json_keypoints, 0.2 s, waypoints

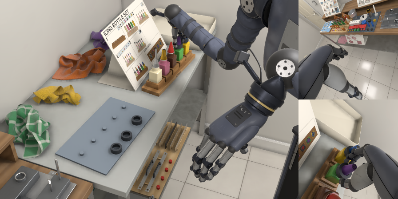R 61 -719 131, 0 0 -100, -82 -58 0, 39, tips 15 19 125, 24 72 126, 6 72 125, -10 42 56, -22 42 51. L 498 201 437, 0 0 -100, -100 0 0, 96, tips 15 12 123, 21 -106 124, 4 -106 125, -13 -107 122, -28 -104 102. Camera 856 610 997, -34 -71 -62, -90 44 0
{"right": {"points": [61.2, -719.9, 250.9, 85.0, -702.4, 130.9, 37.0, -736.3, 130.8], "thumb": [15.2, 18.7, 124.5], "index": [24.3, 72.5, 125.6], "middle": [6.5, 72.5, 125.3], "ring": [-10.0, 42.2, 56.1], "little": [-21.7, 41.6, 50.7]}, "left": {"points": [498.0, 200.9, 556.8, 440.0, 200.9, 436.8, 556.0, 200.9, 436.8], "thumb": [15.1, 12.0, 123.1], "index": [21.1, -105.7, 124.2], "middle": [4.0, -106.2, 125.3], "ring": [-12.5, -106.9, 121.5], "little": [-28.1, -104.4, 102.2]}}

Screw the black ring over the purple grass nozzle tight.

{"right": {"points": [61.6, -719.4, 251.7, 79.8, -691.3, 131.7, 42.9, -746.5, 131.6], "thumb": [15.2, 14.7, 124.5], "index": [24.3, 78.5, 125.6], "middle": [6.5, 77.5, 125.3], "ring": [-9.5, 41.0, 57.1], "little": [-21.7, 40.6, 51.7]}, "left": {"points": [498.3, 201.3, 556.7, 440.2, 200.5, 436.7, 556.2, 202.0, 436.7]}}
